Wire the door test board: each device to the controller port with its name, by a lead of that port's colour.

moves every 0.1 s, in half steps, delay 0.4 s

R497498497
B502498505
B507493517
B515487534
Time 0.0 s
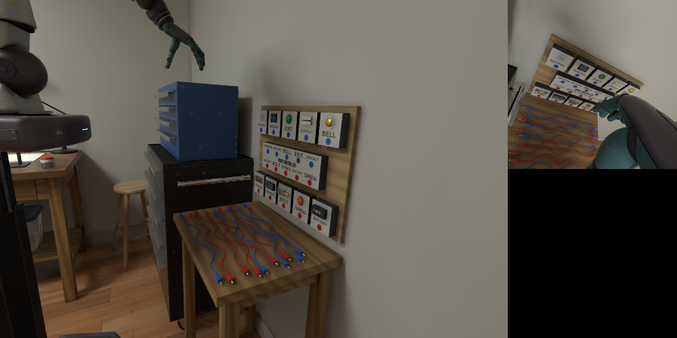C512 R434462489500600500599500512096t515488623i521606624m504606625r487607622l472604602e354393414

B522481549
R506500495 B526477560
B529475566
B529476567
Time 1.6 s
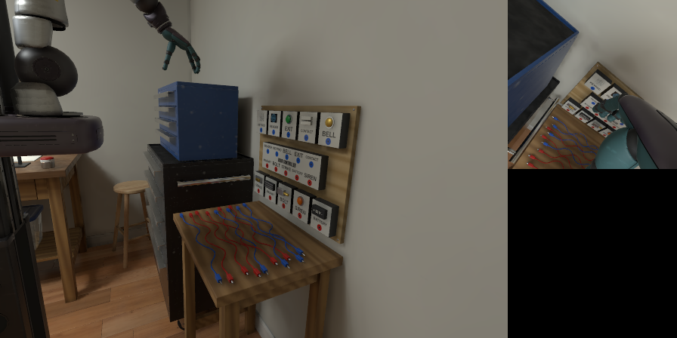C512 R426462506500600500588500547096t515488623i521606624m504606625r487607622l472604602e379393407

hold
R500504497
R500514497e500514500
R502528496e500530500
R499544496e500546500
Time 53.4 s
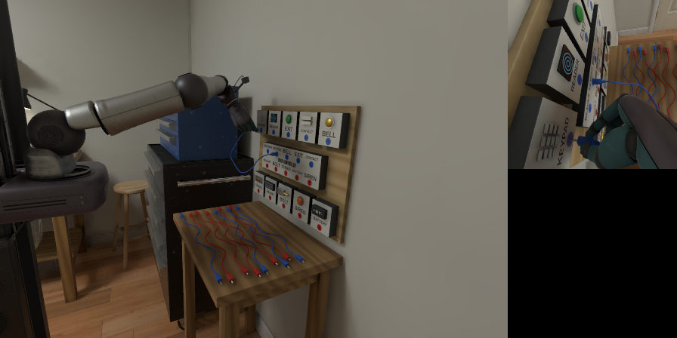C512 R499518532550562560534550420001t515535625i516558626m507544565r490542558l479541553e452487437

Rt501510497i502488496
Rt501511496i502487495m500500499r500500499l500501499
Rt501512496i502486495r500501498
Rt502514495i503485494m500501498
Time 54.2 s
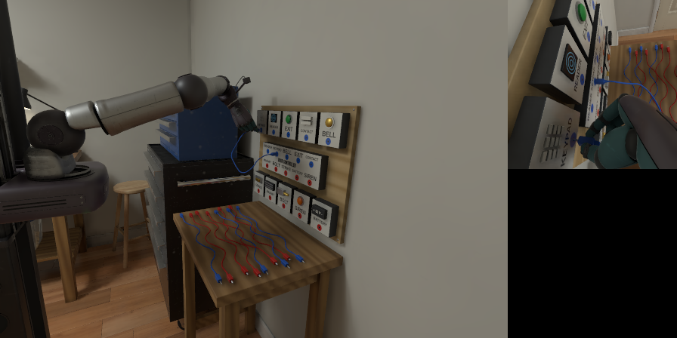C512 R500518532550562560534550420000t515536625i516557626m507544564r490543557l478542552e452487437

R507494505t503525490i504474488
R509494508t504526489i505473487
R509496511i504472486
R510496512i505472487
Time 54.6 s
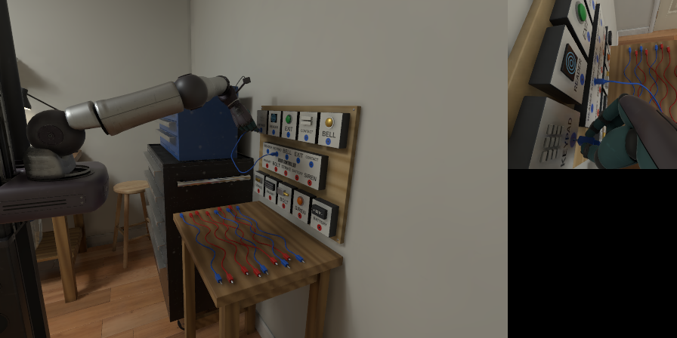C512 R500518532550562560534550420000t515536625i516557626m507545563r490543556l478541551e452487438

R513496512
R515496514
R517498514
hold
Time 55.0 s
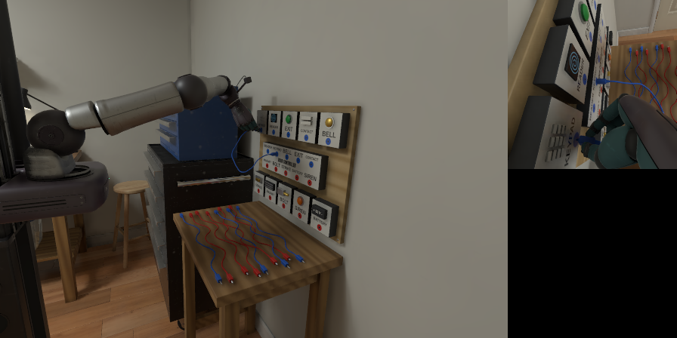C512 R501518533550563560533550420000t514537624i516558626m507545563r490543556l478541551e451487439

Rt507522491
hold
Rt506524490
hold
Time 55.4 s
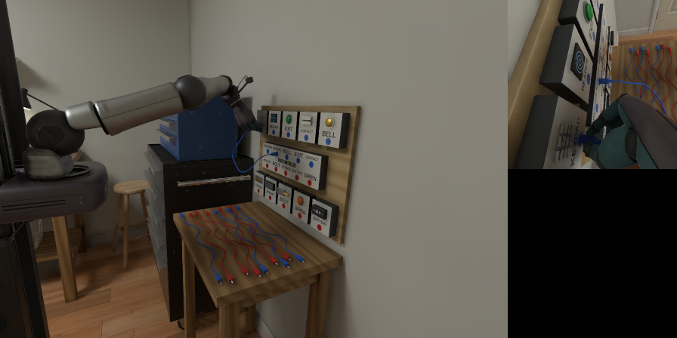C512 R503518534550563560533550420000t512539623i515559627m507545563r490543556l478541551e450488441

hold
R503498503t503512496i503484495
R497498497500500500500t500499500i500499500
R485498486t501497500i500502500
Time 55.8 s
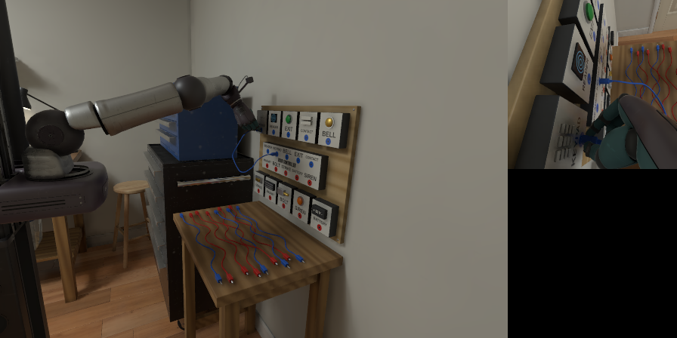C512 R503518534550563560533550420000t512539623i515559627m507545563r490543556l478541551e450488441

R472498474t501495500i500503499e513498473
R454504452497504500500t501491500i499507498m500500502r500499502l500499501
R443510430496508498500t502491500i499506498m500498506r500500504l501498503
R440528409493512498500t502495501i499503500m500499504r500499505l501498505
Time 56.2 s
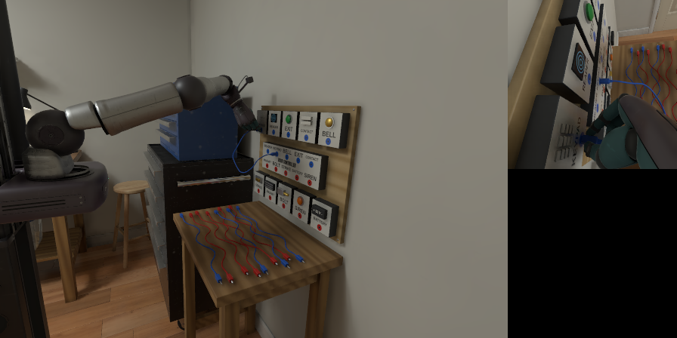C512 R503518534550563560533550420000t511538624i515561627m507545563r490543556l478541551e450487441

R445546392492516499500i500499500m500499507r500499503l501499503
R454562382489518499500r500497504l500500502e516484420
R466572377489520499500m500500505r500498503l500500502e506468424
R478578376486522499500t501500500r500498503e500464432
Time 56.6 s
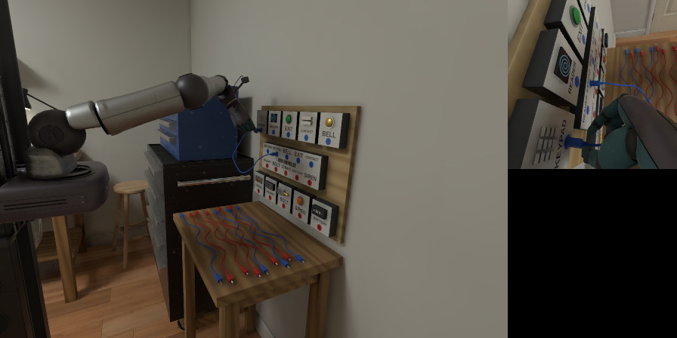C512 R496519527551564558531549418011t513529624i515567625m507544567r490542559l478540553e453486432

R490584377486524502500i500499500m499500502r500500502
R501588381486524502500r500500502l501500502e501486449
R510590383486526502500e502490456
R520590385486526502500m500500501
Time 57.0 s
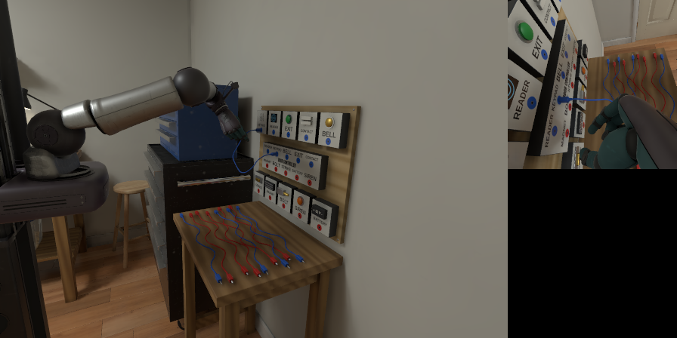C512 R489529509558566549524544413011t514529625i515566625m507544572r490540563l478539556e455482419

R526590389484526503500l500500501
R533592390484526503500l500500501
R535592394484526503500
R539592395484526503500
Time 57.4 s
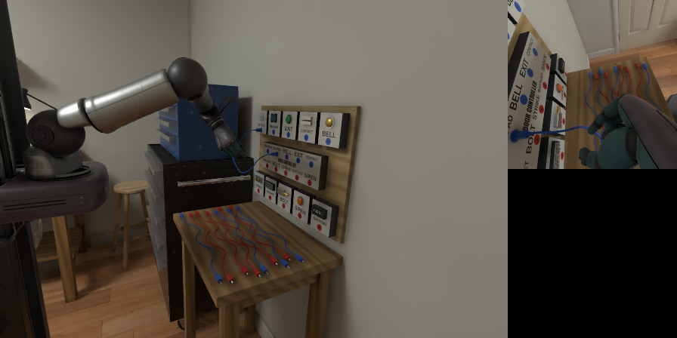C512 R490543490563569535511537408011t515529625i515565625m506543573r490540566l479539558e456480411

R541592397484526503500
R545592399485528505500e518554474
R548590399485528505500e517558477
R553592402485528505500e517562483
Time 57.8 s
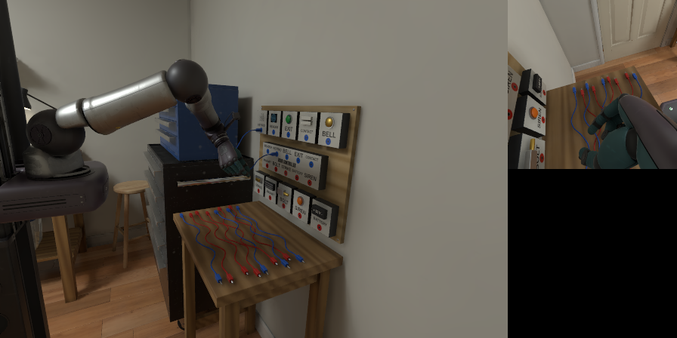C512 R495558472566572520497529404010t515529624i515565625m506543574r490540566l479539559e458485406

R558590405484530506500e516566491
R569590412484532509500
R579586420484534509500
R592580432484534509500
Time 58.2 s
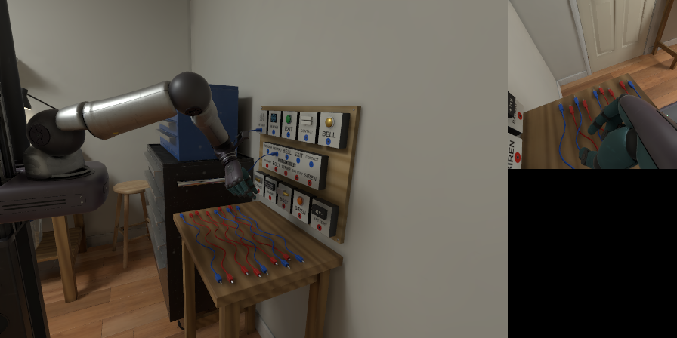C512 R503573455566575504482520404010t515529624i515565625m506543574r490540566l479539559e461494402

R600574448485534510500
R601564464487530509500
R590556476488522508500
R571546484493514504500
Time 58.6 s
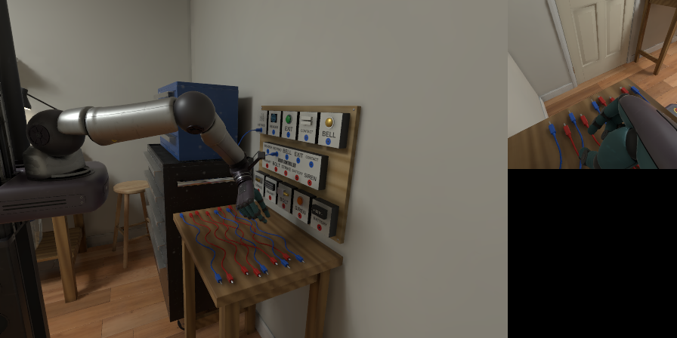C512 R514588440562577485464511407010t515529624i515565625m506543574r490540566l479539559e463506405

R552538490497508503500
R532524494
hold
hold
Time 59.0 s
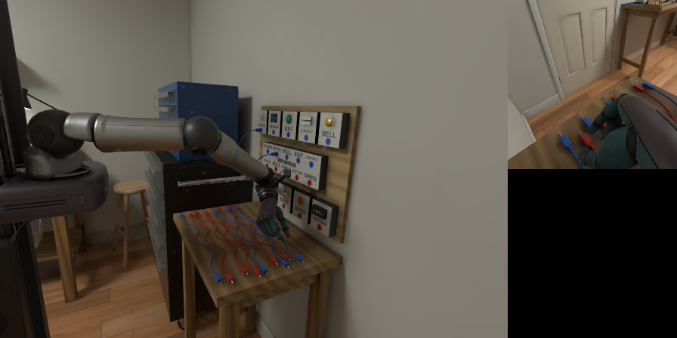C512 R530599433554579470450501414010t515529624i515565625m506543574r490540566l479539559e463521417

hold
hold
hold
hold
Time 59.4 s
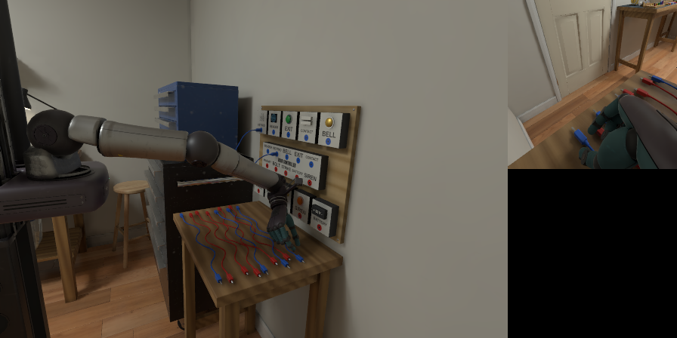C512 R535603432552579468447500415010t515529624i515565625m506543574r490540566l479539559e461526422

hold
R497498500
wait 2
R504506480499498498500
R508514464
R509524461499496498500
R506528474500498500500
R504526489
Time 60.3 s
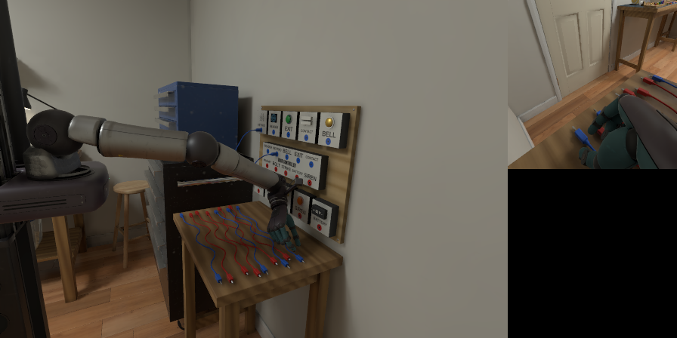C512 R535603432552579468448500415010t515529624i515565625m506543574r490540566l479539559e461526422

R502520496
hold
R499506498
hold
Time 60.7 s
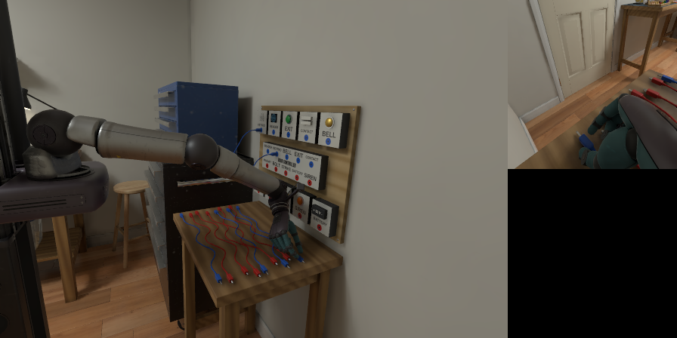C512 R537608427553579468449500414010t515529624i515565625m506543574r490540566l479539559e462528419

hold
hold
Rt499505500i500495500
hold
Ri500494500
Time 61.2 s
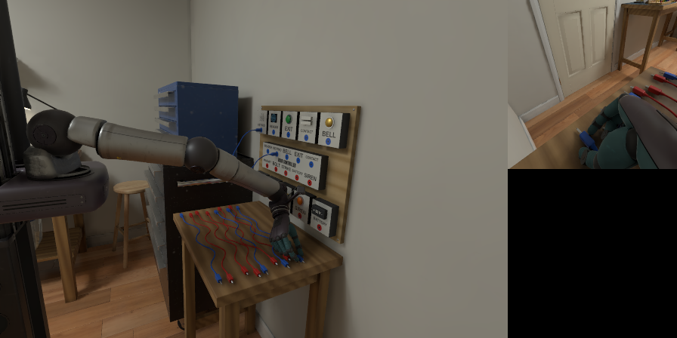C512 R537609427553579468449500414010t516529624i515565625m506543574r490540566l479539559e461530420

Rt499505500i501494500
Rt499506500i501494500
Rt500504499i501495499
Rt500512496i502489496m500500498r500501498l500500498
Rt501519492i503482492m500500497r500500497
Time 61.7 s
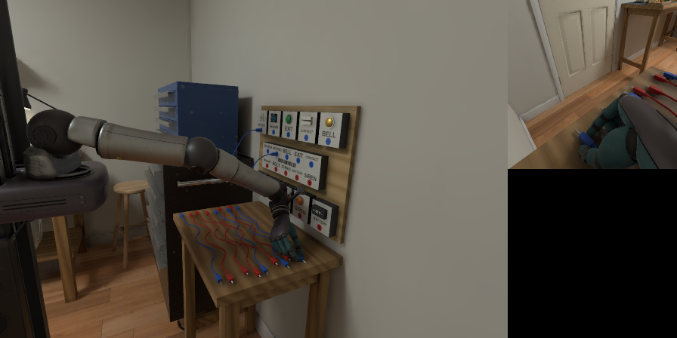C512 R537609427553579468449500414004t516532625i515560626m506543574r490540566l479539559e461530420

R495490497500498500500t501521491i503481491l501500497
R489470493500496500500t501521492i503480492m500500497r500500497
R477458488502488499500t501514496i503486495m500500497r500500497l501501498
R456460482503476497500t502508498i502491497m500500497l501501498
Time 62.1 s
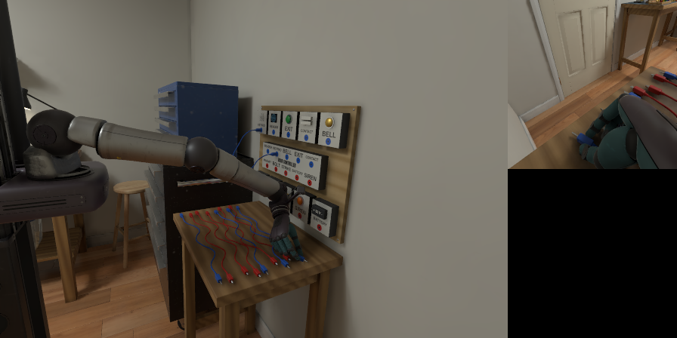C512 R537609427553579469449500414001t516535624i516557625m506544573r490540564l478539558e461530420

R440460485507466496500t503509497i502489496m500500497r500500497l500500498
R434452496507458496500t503510497m500500497l500500498
R435434516510454497500t503512496i502487495m500500497r500501497l500500498
R442416537509452498500t503515496i502486495m500500497l500501498e486402431
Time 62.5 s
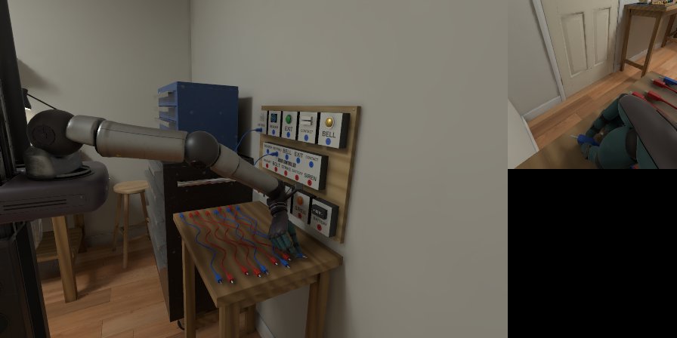C512 R535605426555578472454501411000t514535624i517558626m506544569r490540561l479540555e463522412

R449400554510452499500t503517495i502484494m500500497l500501498
R454392566510450499500t503519494i502482493r500501498
R457390573510450499500t503516494i503483493m500501498l500501499
R459390578510452499500t503509497i502489496r499501499l500501499
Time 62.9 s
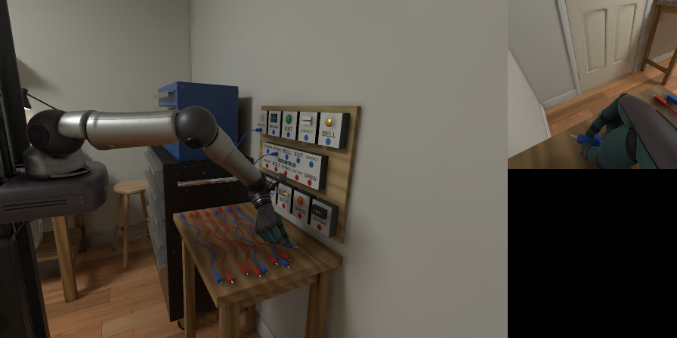C512 R525595428562578490477506403000t515535624i517557625m506544566r490541558l479540553e463505398

R463390579510452502500t503508498i502490497r499501499
R464390584510452502500r499502499e468428478
R467392584510452502500t502509497
R471394586510452502500
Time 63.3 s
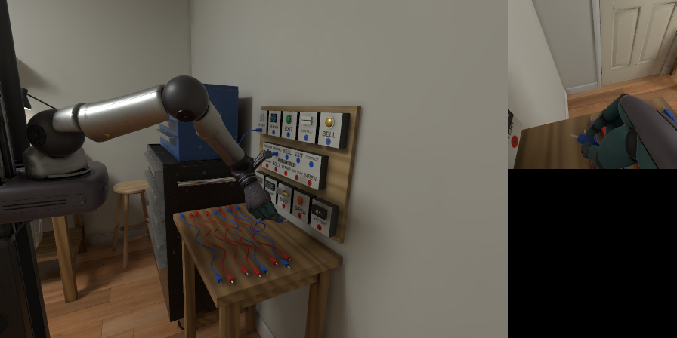C512 R518578441562578512504512401000t515536624i516558626m506545563r490541556l478542551e458490392

R477394590510454502500
R486396594510454502500
R499402598508456503500
R515410598508460503500e497490508
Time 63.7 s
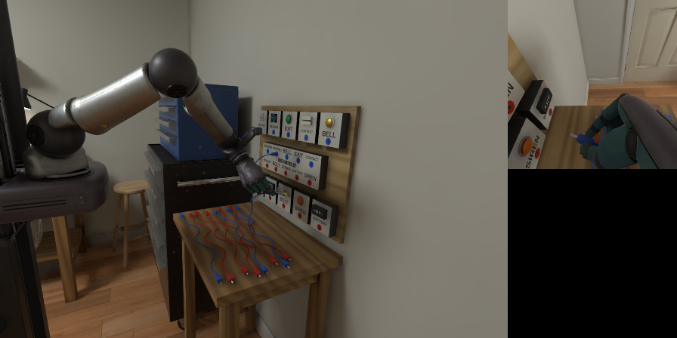C512 R513560455555577532530517406001t516535624i516558626m506545563r490543556l478542551e453478389

R530428590507466505500t503512497i501488496
R544450579505474503500t503514496i502486495
R549472561t503516495i502484494
R546488542503492500500t503517494i503482493
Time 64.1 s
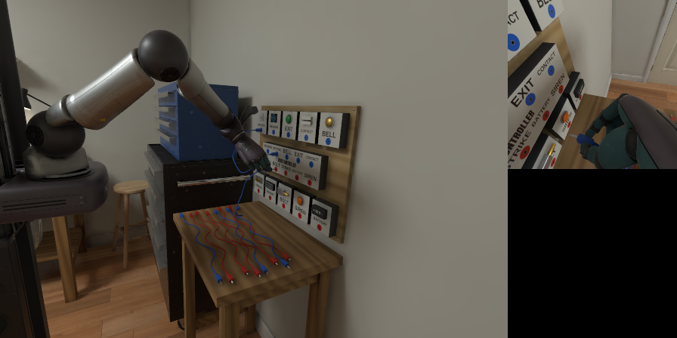C512 R512545471544576548551522417001t516535624i516558626m506545563r490543556l478542551e450472389

R535496525t503511497i502488496
Rt502509497i501491496
R508500503
hold
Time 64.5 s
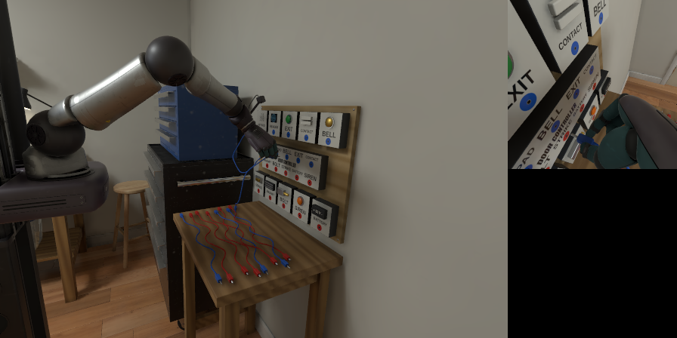C512 R519538483537576554560525424001t516536624i516557626m506545563r490543556l478542551e452475394

hold
hold
hold
R504496499498498504500
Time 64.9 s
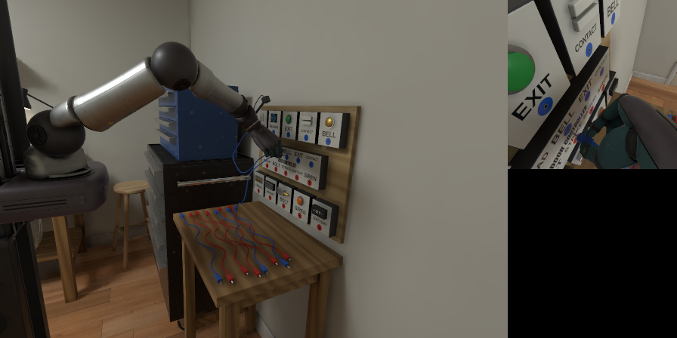C512 R522539485537576554560525424001t517535624i516558625m506545563r490543556l478542551e453476396

R508496501495498507500
R510498502495498507500
R507502502
R508506501
R508508501
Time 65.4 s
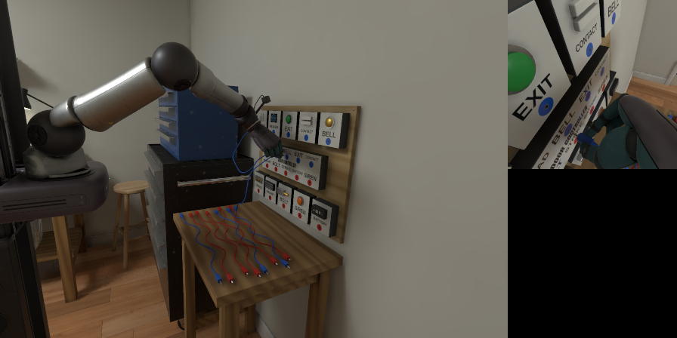C512 R522538485536576554560525424001t517535624i516558625m506545563r490543556l478542551e454477396

R510506502
R508502503
R505498503
hold
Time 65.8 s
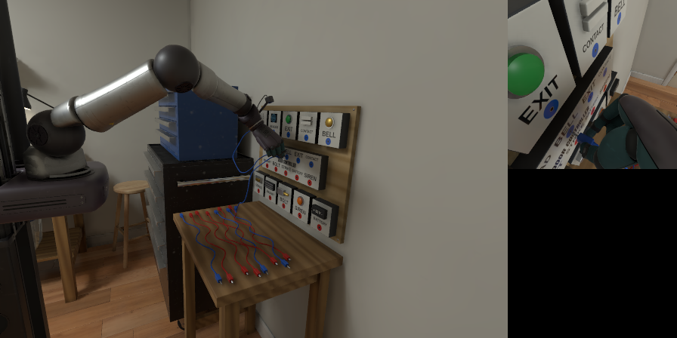C512 R524539485533578553560526424001t517535624i516558625m506545563r490543556l478542551e454478398

hold
Rt502510497i502489497
Rt502512496i502487496
Rt502514495i502485495
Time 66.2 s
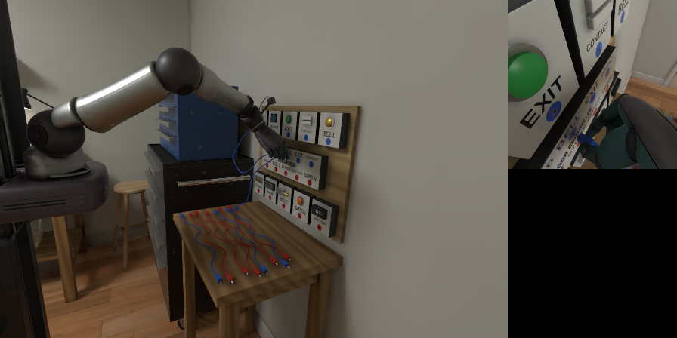C512 R525540486533578553560526424001t517535624i516558625m506545563r490543556l478542551e455479399

R500498503t503520492i504479491
R502498506t503523491i505476490
R506498510t503524490i505475488
R508498512
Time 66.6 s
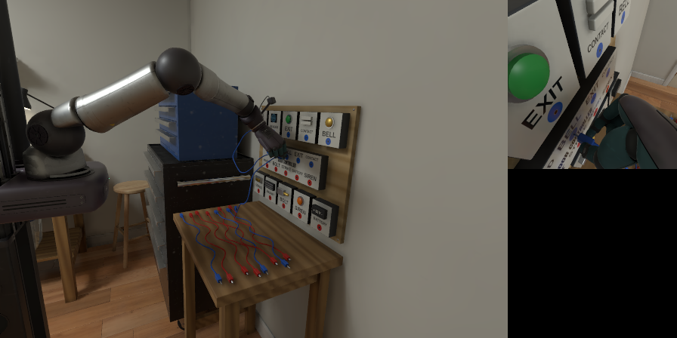C512 R525540486533578553560525424001t517535624i516558626m506545563r490543556l478542551e455479399

R509498513
R510496515i505475489
R511496516
R513498518
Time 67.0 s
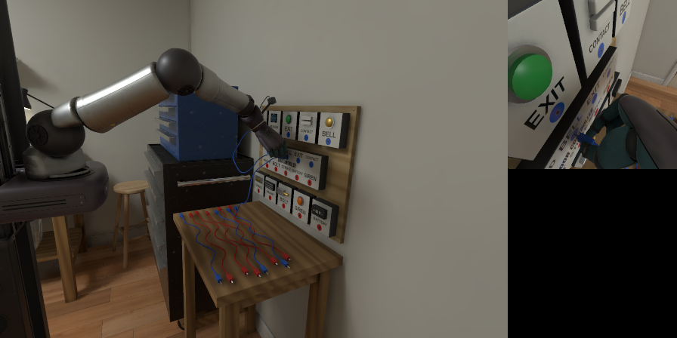C512 R526540486533578553560525424000t517536624i516557625m506545563r490543556l478542551e455479400

R511498516
hold
Rt503523490i505474488
hold
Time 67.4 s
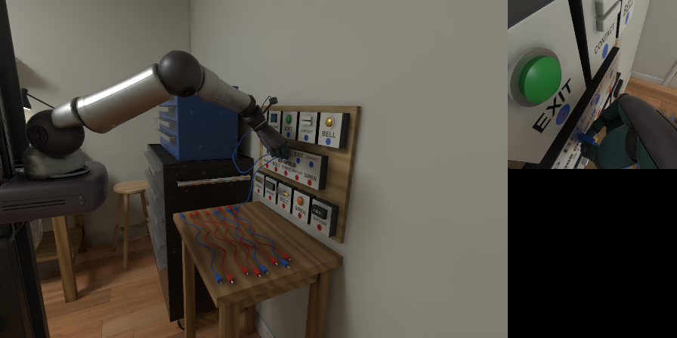C512 R528540487533578552560525424000t516537624i516558626m506545563r490543556l478542551e455480402

hold
R501498504t502512496i502486495
R496498498500500500500t501500500i500499500
R484496490t501497500i500502500
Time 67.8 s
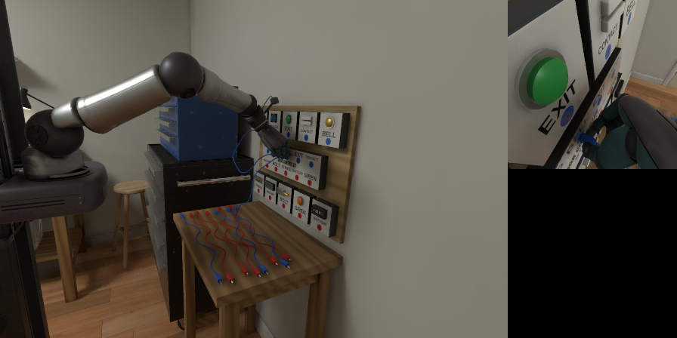C512 R528539488533579552559525424000t513538623i516559626m506545563r490543556l478542551e456480402

R467492483499498498500t501496500i500503500
R442490476500494497500t501493500i500505499m500500502r500499502l500499501
R420490468499490496500m500500504r501496503l501497503e479468444
R398500467499482493500m500499504r500499505l500499504e474466433
R383516468498474491500t500498501i499500500m500499507r500499504l500499503e470468431
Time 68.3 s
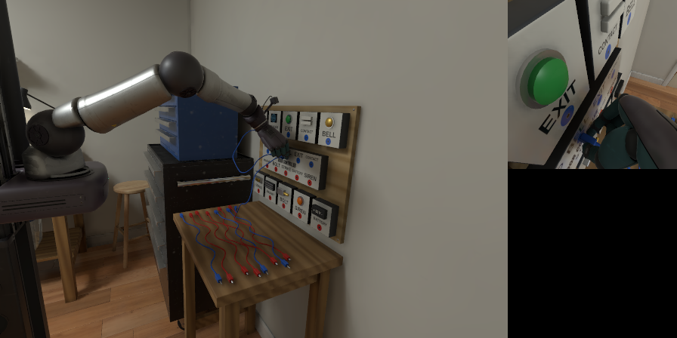C512 R527539488533579552559525424003t514536623i515562626m506545563r490543556l478542551e455479401

R374536473498468489500i500499500m500500505r500500507l500501504e472474437
R374554479498466489500m500501504l501499505e479486447
R382572488498464489500m500500502l501499504e492502462
R388586498498464489500m500500502e506518479
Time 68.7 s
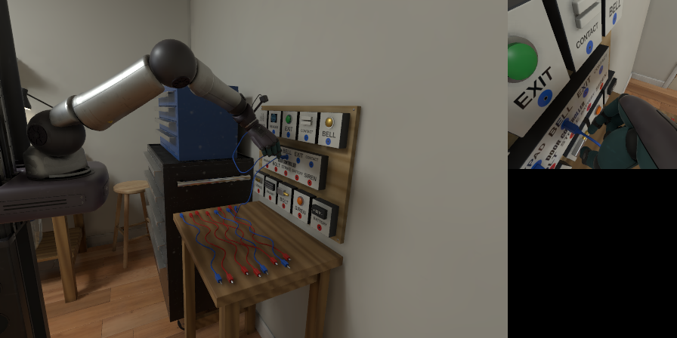C512 R515539483532578554565523428010t515530624i515566626m506544567r490541559l478540554e451473391

R398596513501462489500e521536497
R408600528502462487500m500500502e534554515
R420602548502462487500e546572535
R433602563502464487500
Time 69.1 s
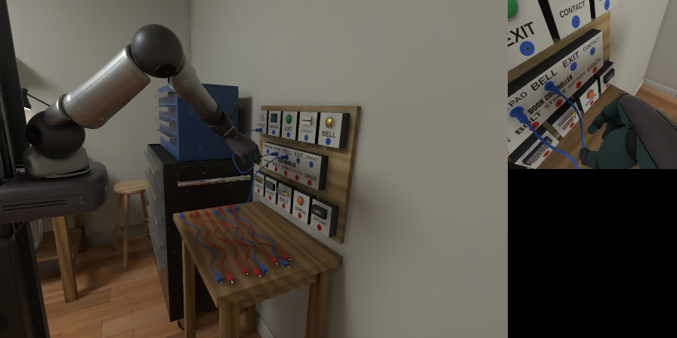C512 R495547480527576558579517441011t514529625i515565626m507544572r490540566l479539559e448472384

R446600578504466489500
R459596590504466489500
R475592600504466489500e537596574
R489590604505466488500
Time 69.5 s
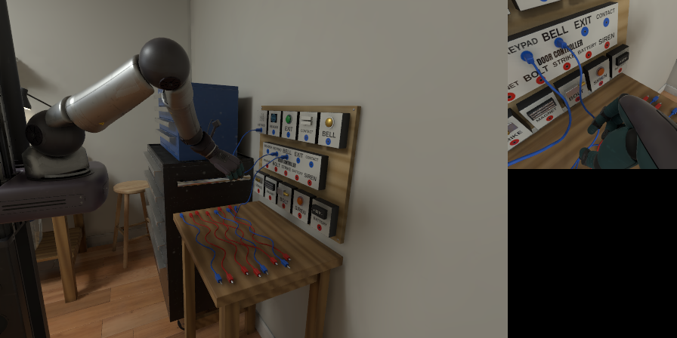C512 R481564486520575564590511459011t514529625i515565626m507544574r490540566l479539559e455482388

R505588601507466489500
R515588595505470490500
R520586575503476492500
R518582555503482495500
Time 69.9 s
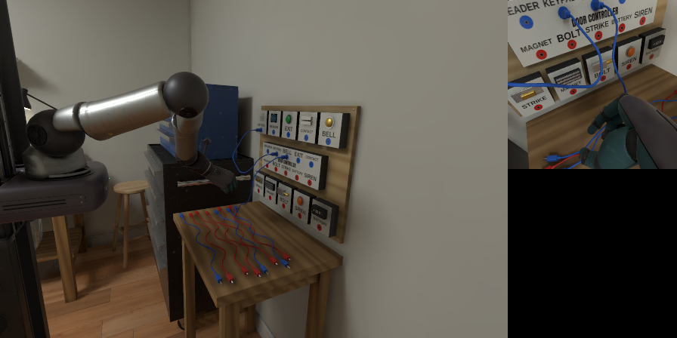C512 R474579501512572568597506477011t514529625i515565626m507544574r490540566l479539559e461497400

R513570534
R509558516503494497500
R504536507e504540505
Re500524500
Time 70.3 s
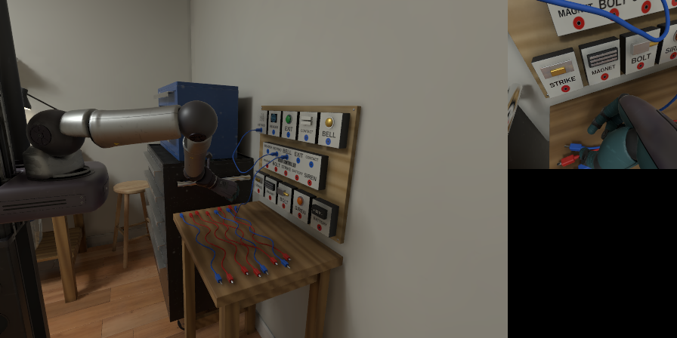C512 R476594516504570571600501493011t514529625i515565626m507544574r490540566l479539559e463511410

R502504499
hold
hold
R499498498
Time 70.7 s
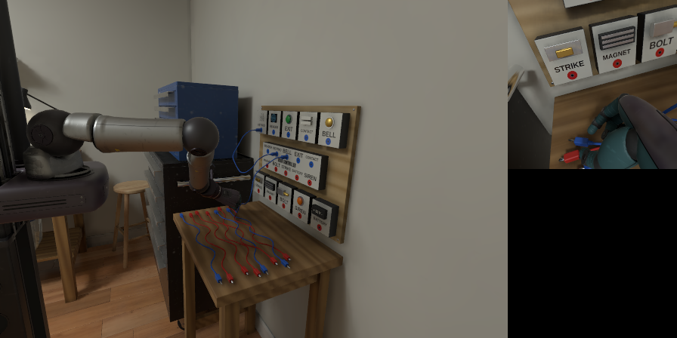C512 R477603519502569572600500497011t514529625i515565626m507544574r490540566l479539559e463518411

R508500509500496500500
R525502526498486501500
R530512532498482501500
R524526525
